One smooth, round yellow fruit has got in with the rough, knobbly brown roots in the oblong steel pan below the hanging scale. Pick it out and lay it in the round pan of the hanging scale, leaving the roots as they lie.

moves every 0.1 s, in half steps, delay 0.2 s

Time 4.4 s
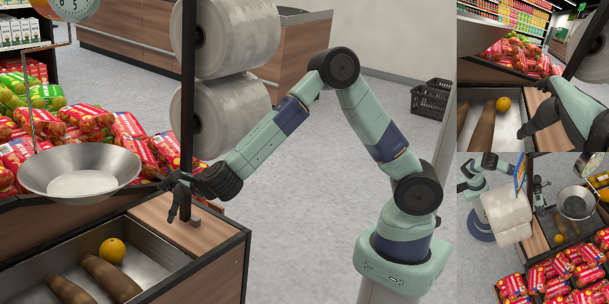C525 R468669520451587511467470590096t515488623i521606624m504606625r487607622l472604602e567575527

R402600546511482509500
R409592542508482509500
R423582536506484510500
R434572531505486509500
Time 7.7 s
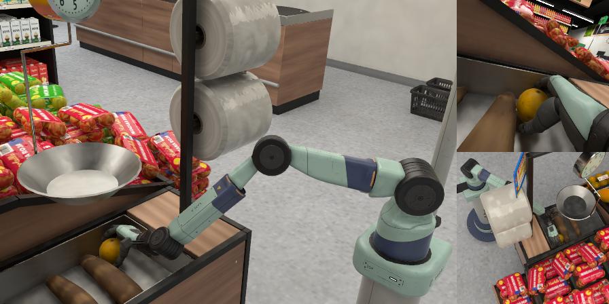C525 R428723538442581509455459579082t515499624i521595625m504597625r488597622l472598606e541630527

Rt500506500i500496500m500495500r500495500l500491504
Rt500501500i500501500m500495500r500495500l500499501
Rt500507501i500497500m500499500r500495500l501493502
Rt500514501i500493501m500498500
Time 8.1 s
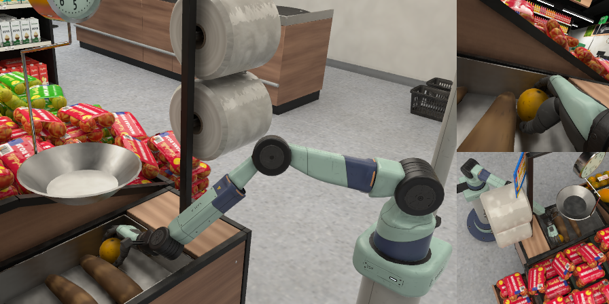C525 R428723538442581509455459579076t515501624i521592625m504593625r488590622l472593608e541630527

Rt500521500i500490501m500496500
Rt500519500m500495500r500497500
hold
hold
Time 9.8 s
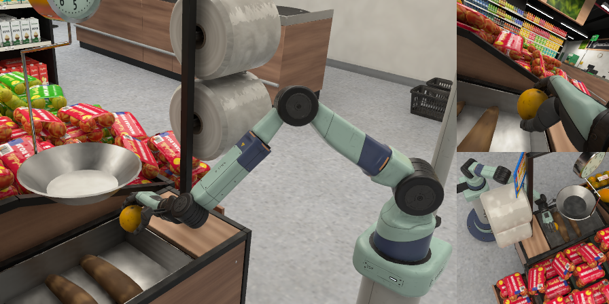C525 R448684532447582520452451573071t515505625i521590626m504592625r487587622l474586610e555589526

R573354489506500500500
R570352492503500503500e604396497
R566350493501500504500e608404498
R563348493498500507500
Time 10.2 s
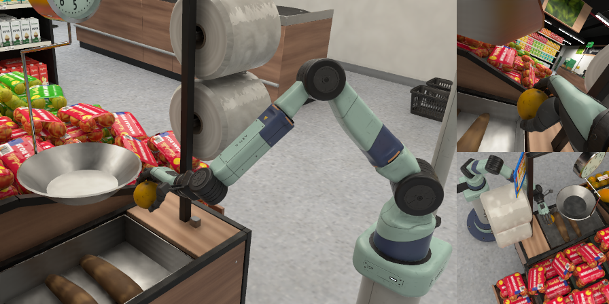C525 R458665531447581523452449571071t515505625i521590626m504592625r487587622l474586610e565576525

R556348491495500510500
R545346487491500514500
R531344484485498516500
R509346474479498519500
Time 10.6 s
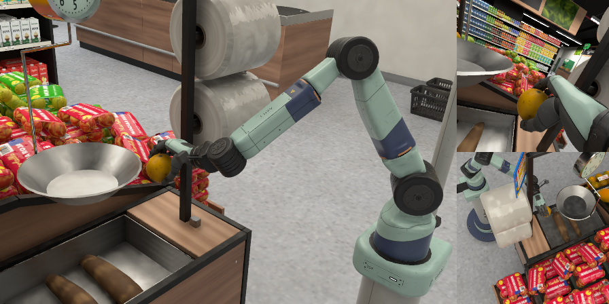C525 R467642529444579522454448572071t515505625i521590626m504592625r487587622l474586610e582562525

R484352464473496521500
R449372451469496522500e521490503
R422394441466496522500
R395424430466494519500
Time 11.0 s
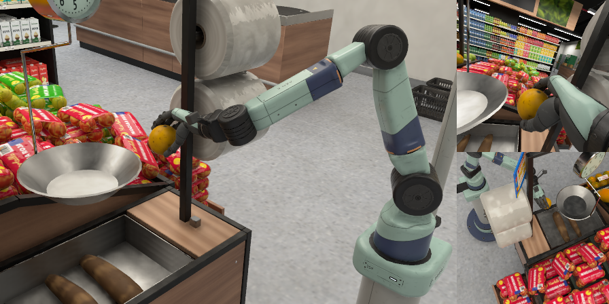C525 R467617524435575511459452578071t515505625i521590626m504592625r487587622l474586610e597553522

R380452424468494515500
R370478420472494511500
R370502422476494506500t502516500i499492500r500497500l499503499e384572493
R377520424480494504500e386580489
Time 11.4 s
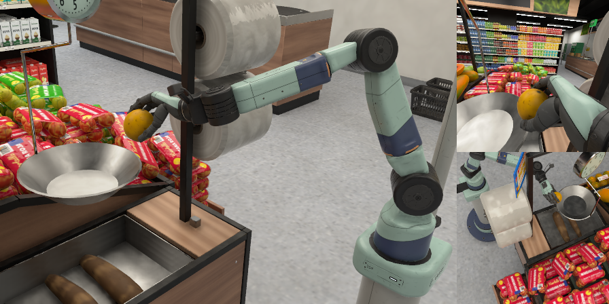C525 R450607513429570497460463584071t515505625i521590626m504592625r487587622l474586610e587558523

R390534432483494502500
R409546445487494501500
R426550456489496499500
R447550467492496499500t500516499m501496500
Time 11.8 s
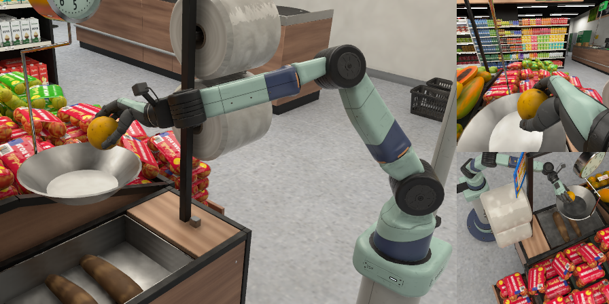C525 R432611502428568488458471586071t516505625i520590626m504592625r487587622l474586610e570570521

R465544478
R480530486496498498500
hold
R496506498
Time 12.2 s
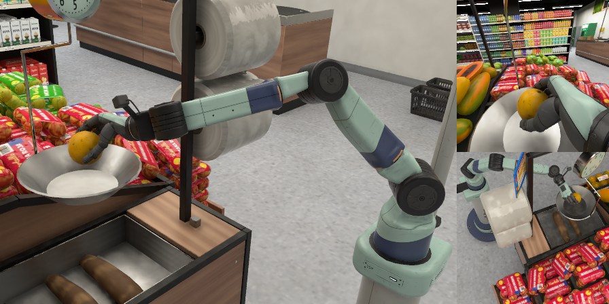C525 R426618497429568484457474586070t516505625i520590626m504592626r487587622l474586610e563577519

Rt499515500r501497500
hold
hold
R500512500
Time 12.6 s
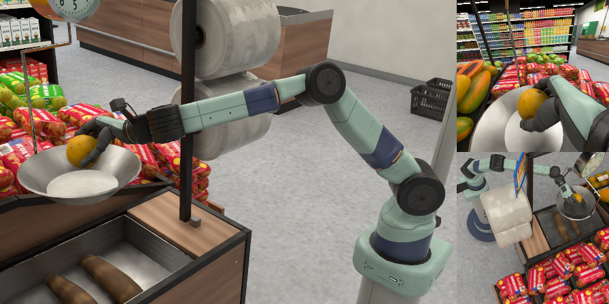C525 R425619497429569484456475586071t515505625i520589626m504592626r488587622l473586610e563578519

R497526500
R496542498498500501500
R493552498
R493554498
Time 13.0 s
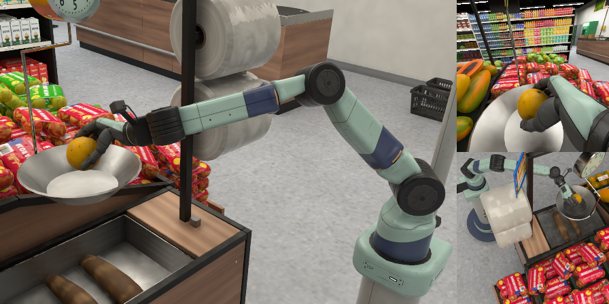C525 R425622497429569484456475586071t515505625i520589626m504592626r488587622l473587610e562578518

R493552498e484520500
R495542497
R496532498
R497520500
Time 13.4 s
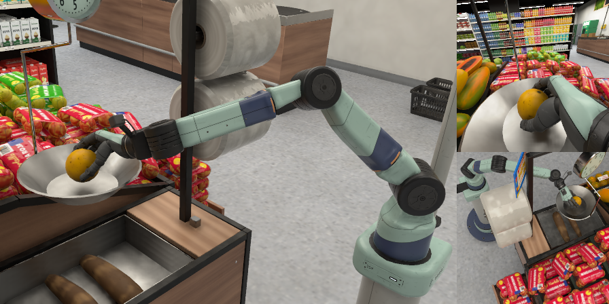C525 R424629497429568483456475586071t515505625i520589626m504592626r488587622l473587610e560581518

hold
hold
R500500500
hold
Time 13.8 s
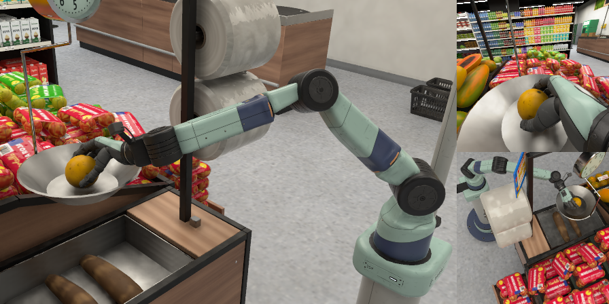C525 R423632497429568483456475587071t515505625i520589626m504592626r488587622l473587610e559582518

hold
R500500500t500511500i500494500m500497500r500498500l499501500
Rt500503500i500498500m500499500r500499500l500501500
Rt500499500i500501500m500501500r500501500
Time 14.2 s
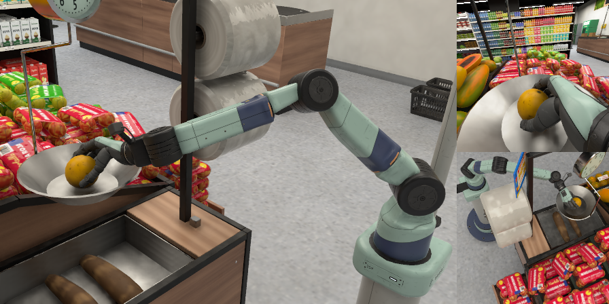C525 R423632497429568483456475587071t515505625i520589626m504592626r488587622l473587610e559582518

Rt500497500i500504500m500504500r500504500l500503499
Rt500495500i500506500m500506500r500507500l500506498
Rt500489500i500510500m500509500r500512500l500509496
Rt500491500i500507500m500506500r500510500l500509496
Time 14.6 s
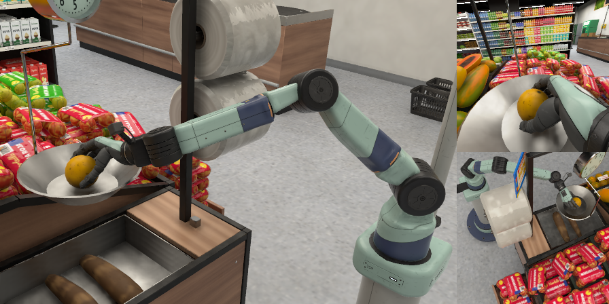C525 R423632497429568483456475586079t515501625i521594626m504595626r488591622l473591609e559582518

Rr500507500l499507497
R503498500t500495499i500505499m500505500r500507500l498509496
R507490502r500506500l499507496
R517478504
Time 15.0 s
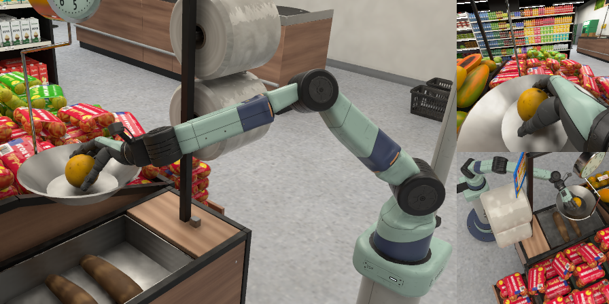C525 R423632497429568483456475586094t515492624i521601626m504601626r487601622l473599605e559582518

R528464507
R543450510
R560436514
R577426518
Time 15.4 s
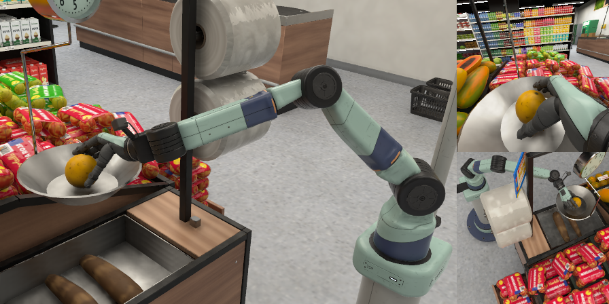C525 R426629497429568483456475586096t515488623i521604625m504606626r487607622l473601604e561580518

R594420522e592420526
R605420525
R609426527
R609434527
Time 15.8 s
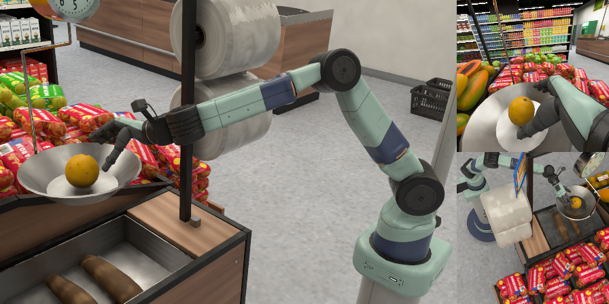C525 R439616500428568483456475587096t515488623i521604625m504606626r487607622l473601604e575566522

R603444524
R594452522
R582462521
R567472516
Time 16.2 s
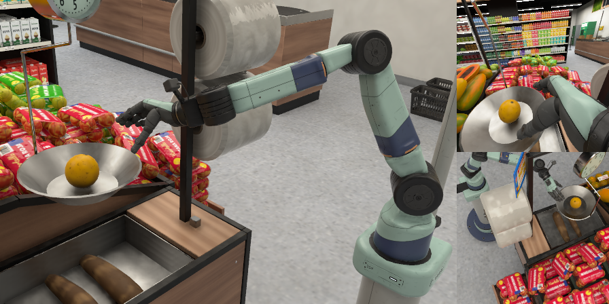C525 R453608504428568483456475586096t515488623i521604625m504606626r487607622l473601604e587558523

R546482510
hold
hold
hold
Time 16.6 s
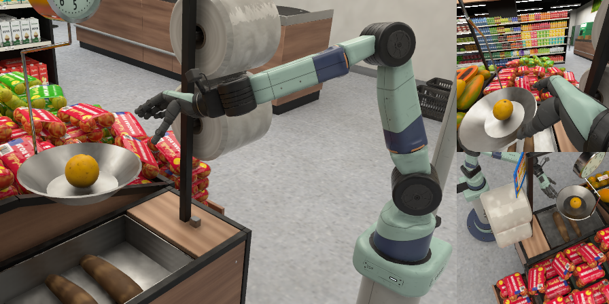C525 R463603506429568483456475587096t515488623i521604625m504606626r487607622l473601604e601552523

hold
hold
hold
hold
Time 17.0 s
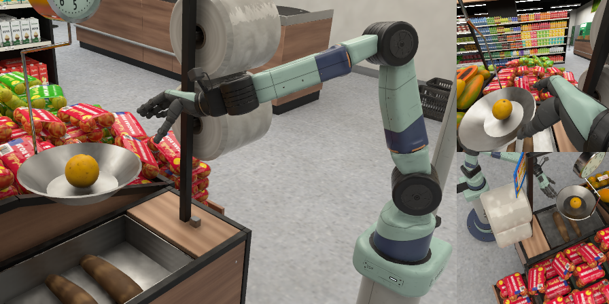C525 R464603506429568483456475586096t515488623i521604625m504606626r487607622l473601604e601552523

hold
hold
hold
hold
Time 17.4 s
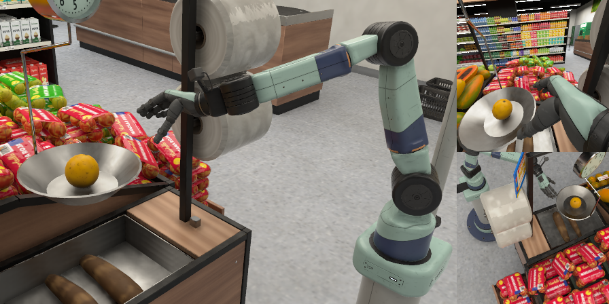C525 R464603506429568483456475586096t515488623i521604625m504606626r487607622l473601604e601552523

done
